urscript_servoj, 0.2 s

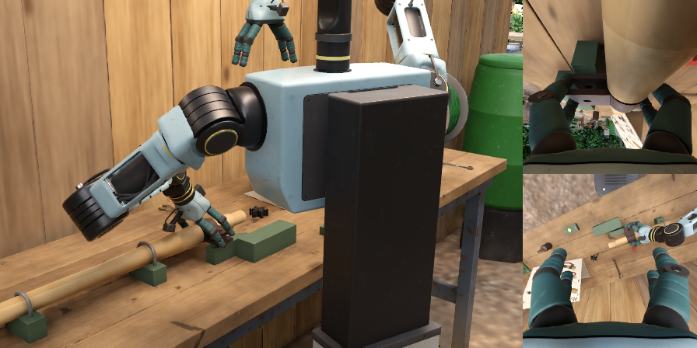R joints 142 22 -105 86 -43 100 152, 401 -60 490, 0 0 -100, 0 100 0, 112, tips 19 -66 131, 19 66 131, -19 66 131, -19 -66 131. L joints 34 43 -57 105 65 -58 -114, 456 64 67, 17 -54 -83, 94 33 -2, 92, tips 19 53 131, 19 -55 132, -19 -55 132, -19 52 133. Torso joints 790. Base. Camera -910 703 681, 83 -48 -30, -50 -87 0
servoj([2.4727, 0.3804, -1.8376, 1.5036, -0.7548, 1.7379, 2.6491]) # right
rq_move(0) # right
set_thumb([0.019, -0.066, 0.131]) # right
set_index([0.019, 0.066, 0.131]) # right
set_middle([-0.019, 0.066, 0.131]) # right
set_ring([-0.019, -0.066, 0.131]) # right
servoj([0.5999, 0.7437, -0.9970, 1.8389, 1.1335, -1.0209, -1.9827]) # left
rq_move(45) # left
set_thumb([0.019, 0.053, 0.131]) # left
set_index([0.019, -0.055, 0.132]) # left
set_middle([-0.019, -0.055, 0.132]) # left
set_ring([-0.019, 0.052, 0.133]) # left
set_torso([0.790])
set_base([0.000, 0.000, 0.0000])

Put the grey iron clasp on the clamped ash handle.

servoj([2.4745, 0.3811, -1.8368, 1.5070, -0.7541, 1.7372, 2.6516]) # right
servoj([0.5868, 0.7738, -0.9927, 1.8707, 1.1239, -1.0111, -1.9780]) # left
rq_move(79) # left
set_thumb([0.019, 0.006, 0.125]) # left
set_index([0.018, 0.016, 0.113]) # left
set_middle([-0.020, 0.015, 0.113]) # left
set_ring([-0.020, -0.014, 0.114]) # left
